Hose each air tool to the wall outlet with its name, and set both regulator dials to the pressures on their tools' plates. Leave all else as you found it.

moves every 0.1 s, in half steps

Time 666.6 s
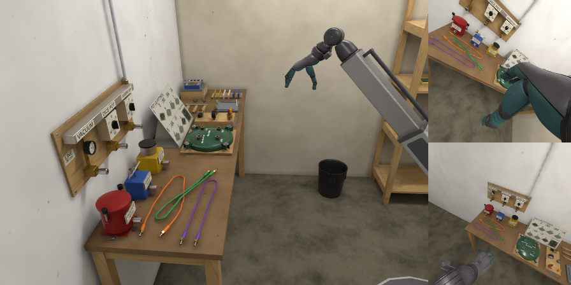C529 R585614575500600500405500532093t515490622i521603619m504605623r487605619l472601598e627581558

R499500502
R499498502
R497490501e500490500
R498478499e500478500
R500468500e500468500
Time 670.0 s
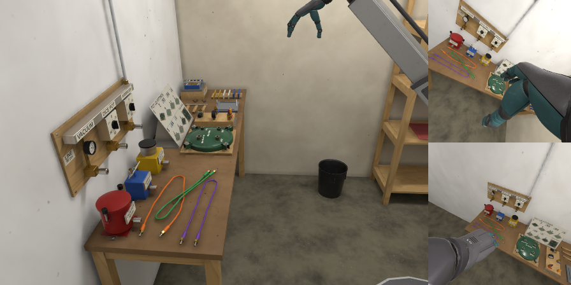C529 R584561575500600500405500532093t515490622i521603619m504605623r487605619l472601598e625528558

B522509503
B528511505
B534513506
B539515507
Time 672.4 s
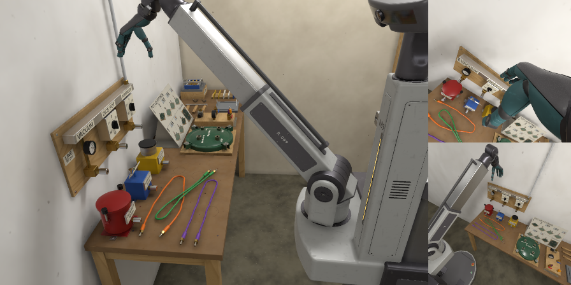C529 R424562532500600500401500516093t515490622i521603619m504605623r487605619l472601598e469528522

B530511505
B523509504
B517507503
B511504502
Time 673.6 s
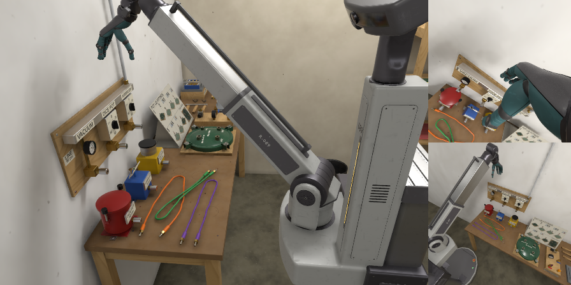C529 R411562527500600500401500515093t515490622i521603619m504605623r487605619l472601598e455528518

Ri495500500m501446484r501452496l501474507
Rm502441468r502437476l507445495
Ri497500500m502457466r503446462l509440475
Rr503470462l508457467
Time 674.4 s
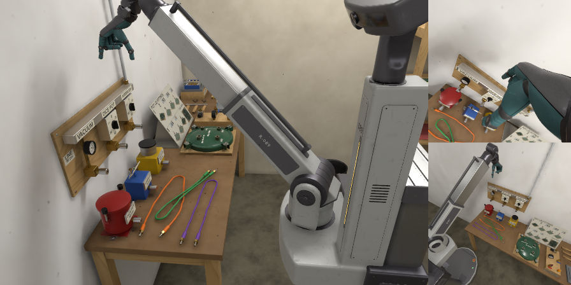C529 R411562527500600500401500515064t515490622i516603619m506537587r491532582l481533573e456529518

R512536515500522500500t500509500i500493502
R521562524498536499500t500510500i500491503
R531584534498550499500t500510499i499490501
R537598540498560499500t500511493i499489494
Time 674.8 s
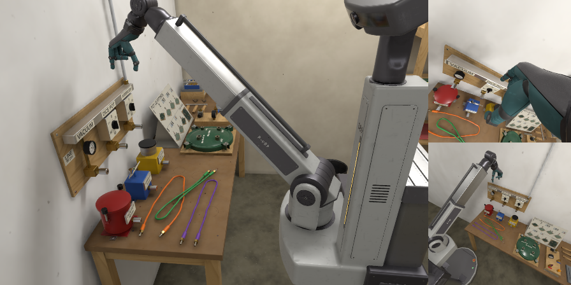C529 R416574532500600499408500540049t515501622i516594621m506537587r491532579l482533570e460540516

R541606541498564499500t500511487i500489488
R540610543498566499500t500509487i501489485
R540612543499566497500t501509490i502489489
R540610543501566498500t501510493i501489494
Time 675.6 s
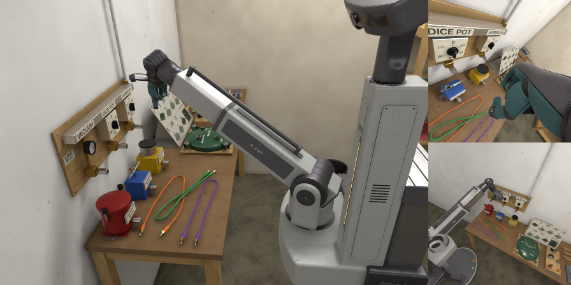C529 R435621550497600497483503598010t517527604i517568605m506536587r491532579l482533570e464583514

R541610541500566500500t500501500i500496500
R541610541498566499500
R540610543498568499500t500502500
R542610544500568500500t500499500i500499499
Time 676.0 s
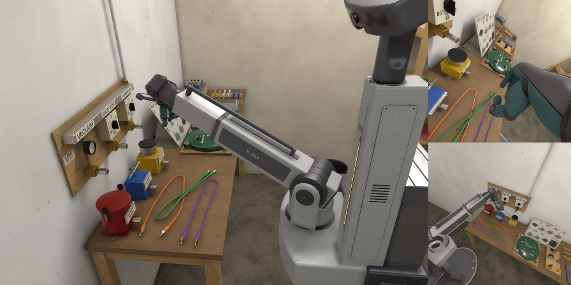C529 R445645559495600498532504595007t517528604i518565605m506536587r491532579l482533570e462603520

R542610544500566500500t500504498i501494497m500499498r500499497l501499499
R542610544500566500500t500501500i500500499m500500501r500499499l500500501
R540610543500566500500t500502499i500499499m500500501l500500501
R541610541500566500500t500501501i499503501
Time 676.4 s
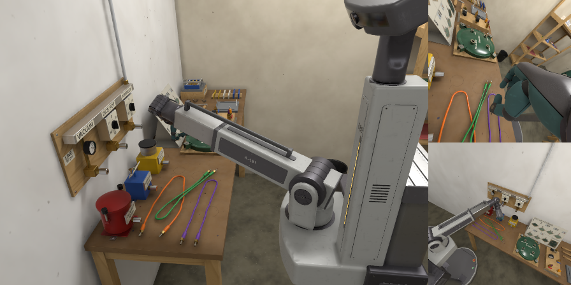C529 R454669568494600501573504568004t517531603i518563604m506536587r491531578l482532570e460623532

R541608541499566502500
R541608541499566502500
R541608541500566500500
R541608541501566503500
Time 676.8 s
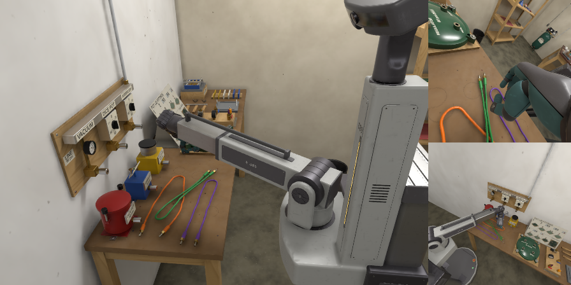C529 R463690575493600504595505531004t517532604i518564604m506536587r491531578l481532570e460643548

R541608541503566503500
R540602539503564503500
R537594536503558503500
R532582532501550503500
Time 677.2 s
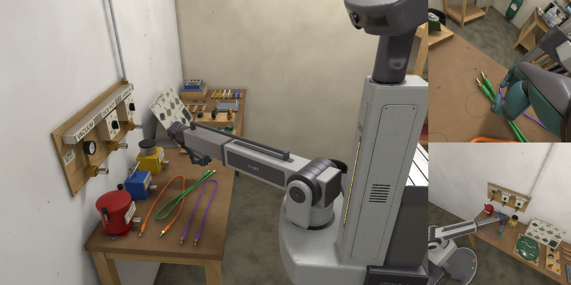C529 R473716585494599510597508478004t517532604i518564604m506536587r491531578l481532570e465662565

R525566525498540499500
R517546518496528499500
R511530512499520497500
R504516506499510497500
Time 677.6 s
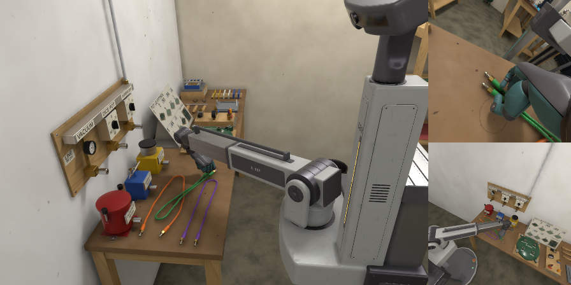C529 R477726589497600509590507457004t517532604i518564604m506536587r491531578l481532570e468672575

hold
hold
hold
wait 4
R496500499
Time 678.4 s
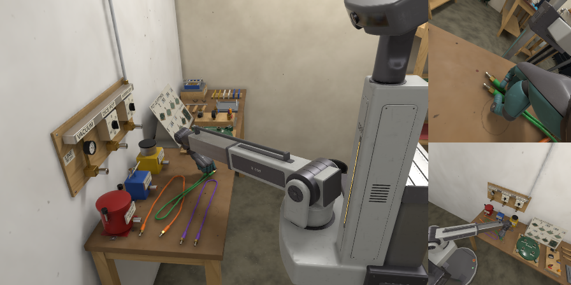C529 R478728590498600509589506454004t517532604i518564604m506536587r491531578l481532570e468673576

hold
hold
hold
R492508504499500497500
R488516504496498492500
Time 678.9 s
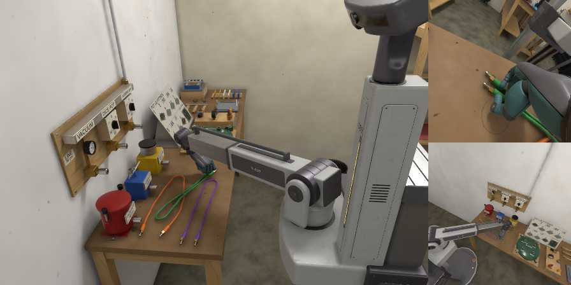C529 R477728590499600509589505454004t517532604i518564604m506536587r491531578l481532570e467673576

R489516503
R493512502499500497500
R492508504
R490506505
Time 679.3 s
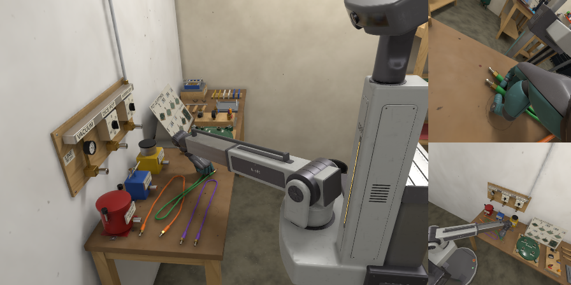C529 R475731591501600507589502455004t517532604i518564604m506536587r491531578l481532570e464677578

R491506503
R496506501i500500501
R498510499
R500512500t500502500i500499500
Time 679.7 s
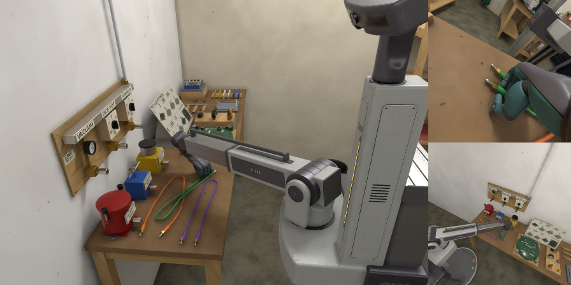C529 R474732591501600507589502455004t517532604i518564605m506536587r491531578l481532570e463678578

R498510499t500505500i500496500
Ri500496500
hold
Rt501502498i501497499m500500499l501500500
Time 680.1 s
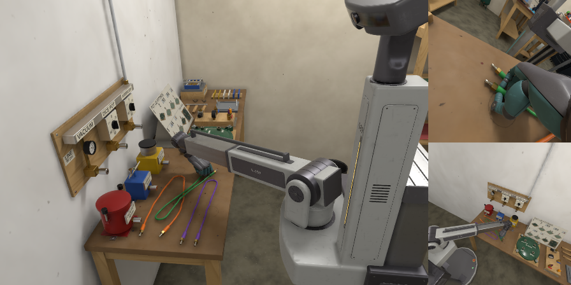C529 R474733591502600507589502455000t517535604i519561604m506536587r491531578l481532570e463678578

Rt502512493i503488493m500499496r500499496l501500498
Rt503521486i504480486m500498496l502499496
Rt504523484i504479483m500498496r501499496
Rt504523485i502479484m500498496r501499496l502500496
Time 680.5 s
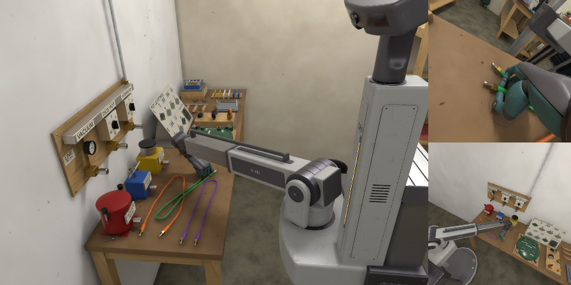C529 R474733591502600507589502455000t517537602i521558602m506534583r491530575l483531567e463678578

Rt504522487i503481486m500498496r500499496l502500496
Rt504521488i504482488m500499496r500499496
Rt504519489i504483489m500499496r500499496l501499496
Rt503517490i503484490m500499496r500499496l500499496
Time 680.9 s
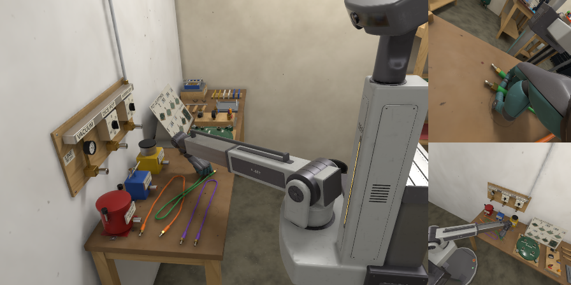C529 R474733591501600507589502455000t517537603i519559603m507533579r492529572l484531562e463678578

Rt503516491i503485491m500499496r500499496
Rt503514492i503487492m500499496r500499496l500500497
Ri502487493m500499496r500499496
R500504500t502513493i502488493r500500496l500501498
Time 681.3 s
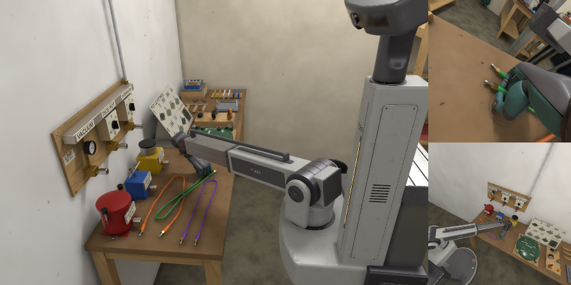C529 R474733591501600507589502455000t517537603i519559603m507532574r492528567l483530558e463678578

R500492500503496503500i502488494m500500497
R498478499507492504500t502512493
R495468503504484501500i500488493r500501498
R490466505501476498500t503510494i497490493m500501498r500501498
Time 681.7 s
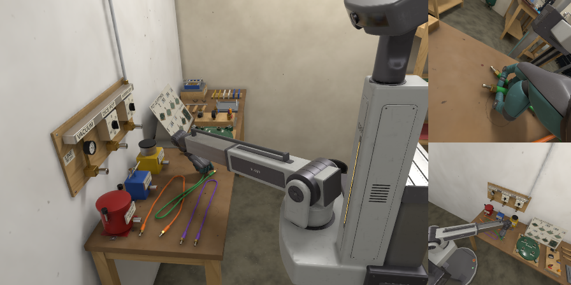C529 R474730591499600510591505459000t517537603i525558604m507532571r492528565l483531556e464674575

R482472511497462497500t503509495i496491494r500501498
R474476514496450494500t503508496i499492495
R472482516497444495500
R470486515501442498500t501508495
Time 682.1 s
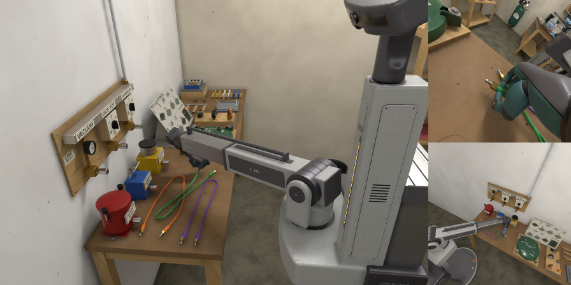C529 R469724594499600507600501494000t519536604i519560604m507532569r492529564l483531556e459670571

R467490516502442501500
R466494518502442501500
R465498518502442501500t501509495i502491495
R465500516502442501500t501510494i502490494
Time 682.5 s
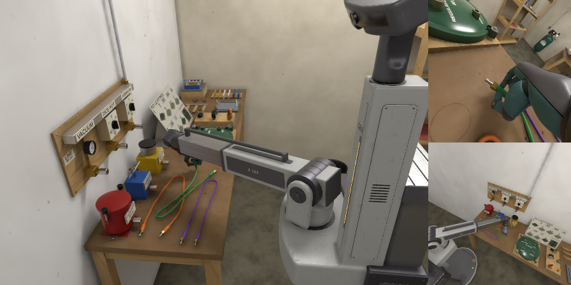C529 R462722598496600506593501537000t519536604i519559604m507532569r492529564l483531556e457669564

R467502516502442501500
R467506516502442501500
R464510513502442501500
R464510513502442501500
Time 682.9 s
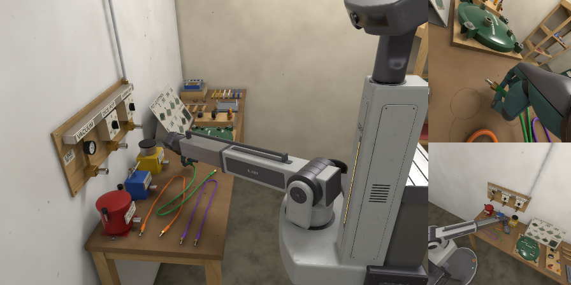C529 R455724602495600504569501573000t519536604i519559604m507532569r492529564l483531556e459670560

R466512514502442501500
R466512514502442501500
R460512512502448501500
R459512509501454503500
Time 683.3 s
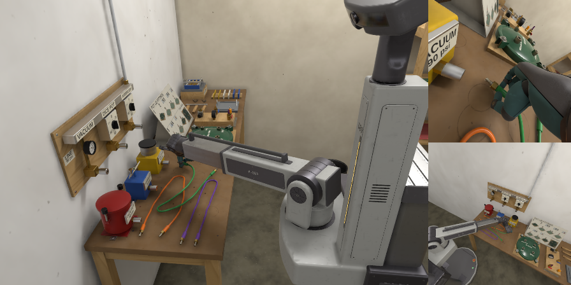C529 R447726605494600502533500594000t519536604i519559604m507532569r492529564l483531556e462672559

R461510508499466502500
R468508506499476502500
R480504504
R494502500501496503500
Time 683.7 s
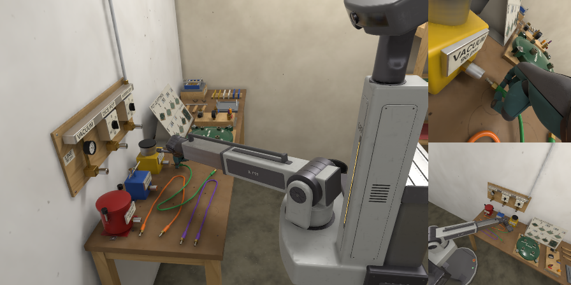C529 R441728606494600501515500599000t519536604i519559604m507532569r492529564l483531556e462674561

hold
hold
hold
hold
R496496501500492500500
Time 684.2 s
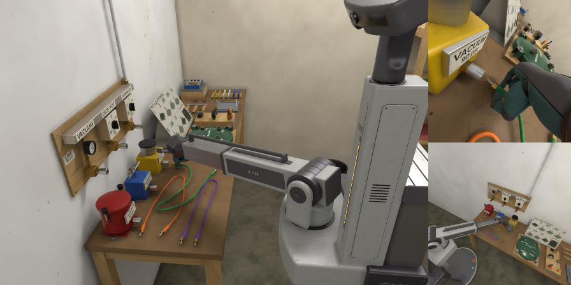C529 R441728606493600501514500599000t519536604i519559604m507532569r492529564l483531556e462674560

R493492502500486500500t499511494i502489493
R495492503500486500500
R495492503499488502500
R496496501499492502500
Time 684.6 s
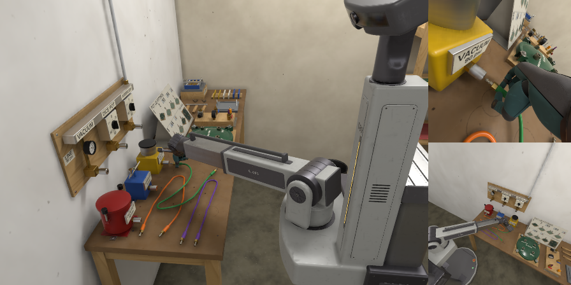C529 R440726607492600500504500600000t518536604i519559604m507532569r492529564l483531556e464673561

hold
hold
hold
hold
R497498501
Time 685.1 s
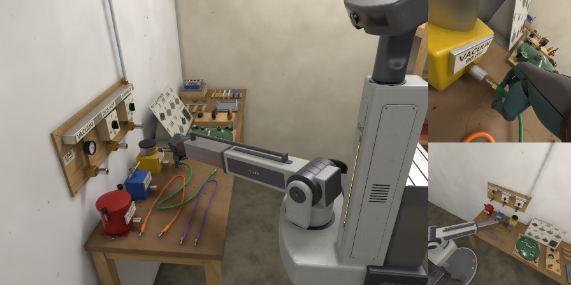C529 R440726606492600500503500600000t518536604i519559604m507532569r492529564l483531556e464673561

R495498503
R493500502
R492500499
R492500499
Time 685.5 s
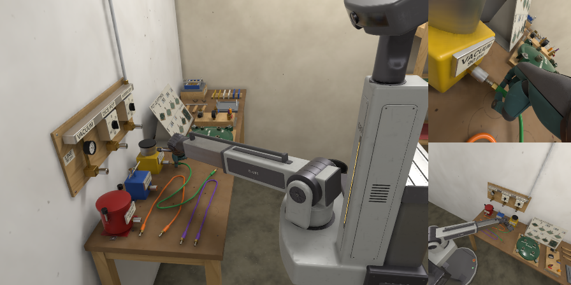C529 R438726607492600500503500600000t518536604i519559604m507532569r492529564l483531556e463673562

hold
R496500501
hold
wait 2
R496500499
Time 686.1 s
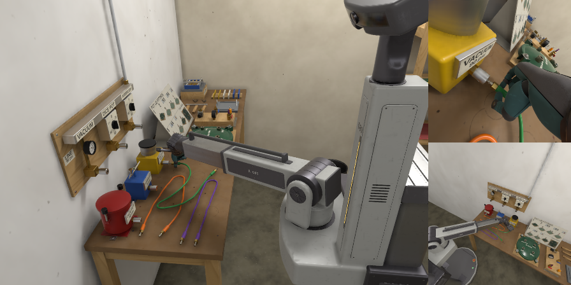C529 R438726607492600500503500600000t518536604i519559604m507532569r492529564l483531556e462673562

R492500497t501513492i503487491m500500501l501500501
R491500497t502521486i505480484m500500502l501500502
R488500498t503524482i506477480m500500501
R486502497t503525482i506477480l500500501
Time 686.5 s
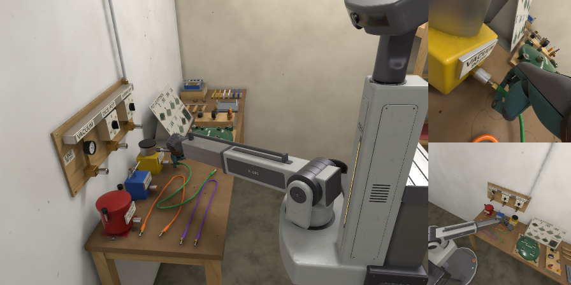C529 R437726607492600500503500600000t518537603i519559603m507532571r492529564l483531557e461673562

R484502497
R480500496
R482500496m500500499
R482500496
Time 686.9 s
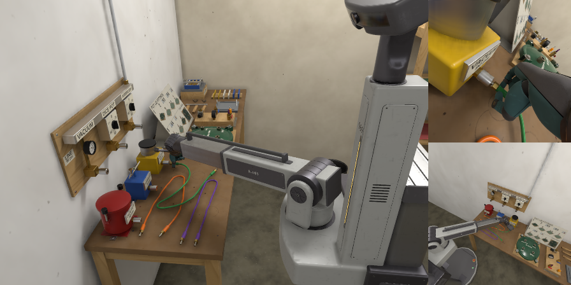C529 R435726607492600500504500600000t518537603i519559603m507532570r492529564l483531557e460673562

R479502495
R477502494
R474502496
R472502495
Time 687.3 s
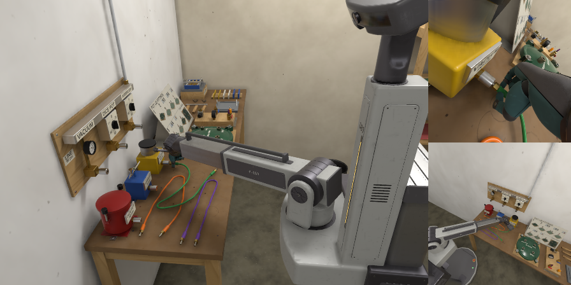C529 R434726607491600500504501600000t515537603i519559604m507532570r492529564l483531557e458673562

R472500495
R470500494
R471502492
R475502492
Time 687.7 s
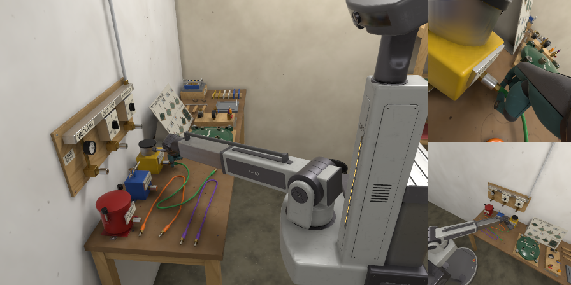C529 R433726607491600500505501600000t514538603i519560604m507532570r492529564l483531557e457673562

hold
hold
R483502494
R491500497
R497500497
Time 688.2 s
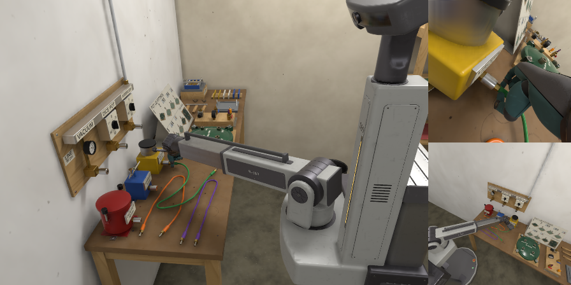C529 R433726607491600500504501600000t514538603i519560604m507532570r492529564l483531557e457673562

R501500498
R501500496
R501500496
R501500496501498498500
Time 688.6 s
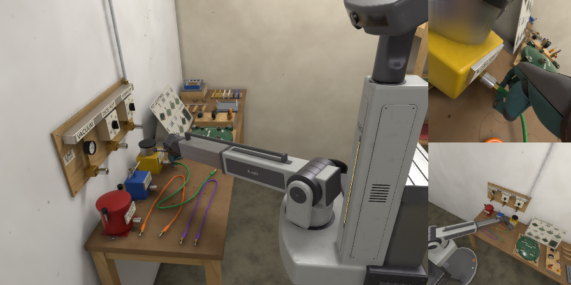C529 R433726607491600500503501600000t516538603i519560604m507532570r492529564l483531557e458673562

hold
hold
R499500497t502514492i503486492r500500499
R496500499t499500500i500501500r500500499
R494500498t500499500r499500500
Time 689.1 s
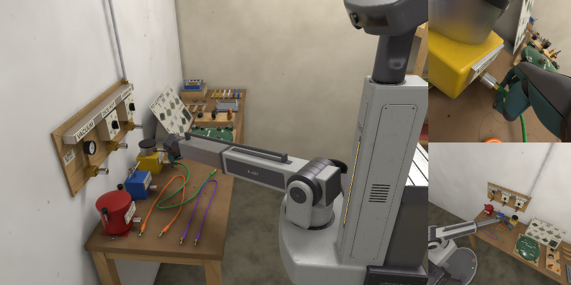C529 R433726607492600500503500600000t516537603i519560604m507532570r492529564l483531557e458672562

Rr499500500
Rt501499500i500500499r500500499
R500502500t501498500r501500500
Rt500496500i499503500
Rt500495500
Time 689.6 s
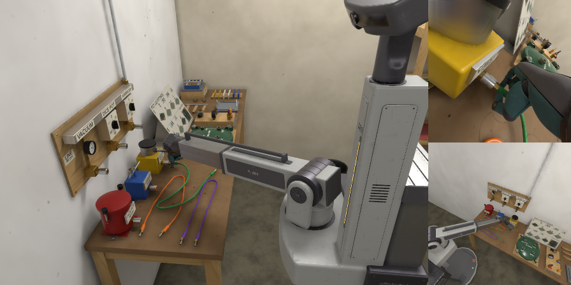C529 R433726607492600500503500600000t516534604i518563604m507532570r493529565l483531557e458673562

Rt500497500
Rm500501507r499500503l500499504
R500496500t501500500m500502509r499501507l500500505
R505480497i500499500m500501508r499501505l499500509
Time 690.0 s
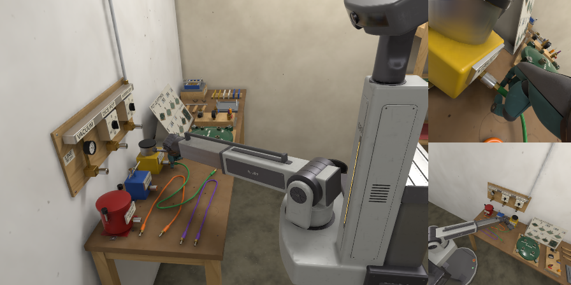C529 R433726607492600500503500600003t516531604i518565604m507533575r492529568l483531560e458672562

R513466494500496500500m500500507r499500503l500501505
R518458477500488500500m500501506r499501503l500500506
R519460456500480500500m500501505r500501503l501500505
R518464428501468498500r500501503
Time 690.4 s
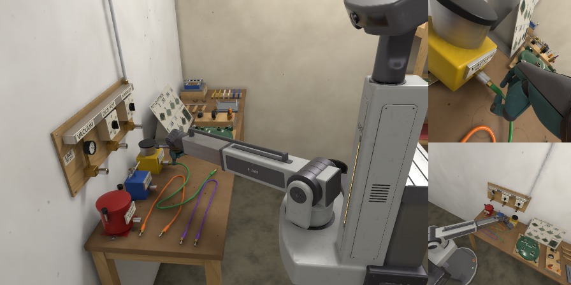C529 R437718602492600499494500600003t517531604i518565604m507534582r492530574l482531567e464665557

R516470402501456498500t501500500m499502504r500501504l500502504
R509480385501448498500l500501502
R499492377500446500500
R489502376498446499500l500501501
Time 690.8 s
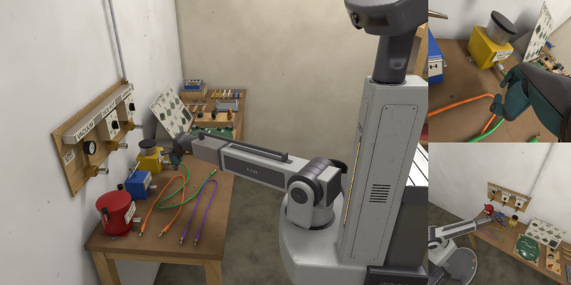C529 R439713578494600498460499591004t518531604i518565604m506536586r492531578l482532570e475662539

R481508373498446499500m500501501
R479512373498446499500
R477514374500446500500
R474516375500444500500
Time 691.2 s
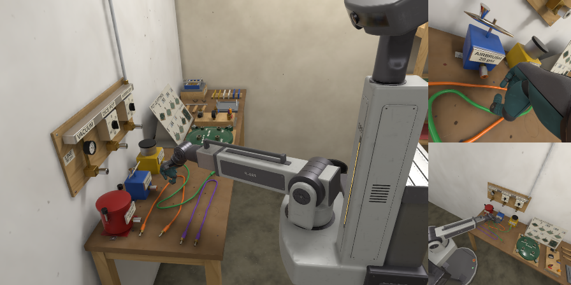C529 R434715551496600496427499569004t518531604i518565604m506536587r492531578l481532570e479663522

R469520378498444499500
R456526392498446499500
R445532406498448499500
R443534426498456499500
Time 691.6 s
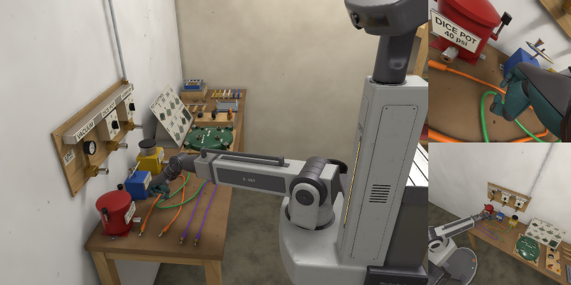C529 R426720528498600496406500534004t518531604i518565604m506536587r492531578l481532570e475667511

R446532446498466499500
R457526464498476499500
R470518477498484499500
R485510489499490502500
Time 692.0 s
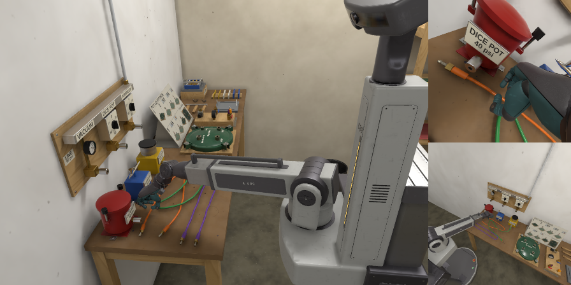C529 R418725519500600495401501517004t518531604i518565604m506536587r492531578l481532570e467671509

R493504496499496502500
hold
hold
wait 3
R499502502
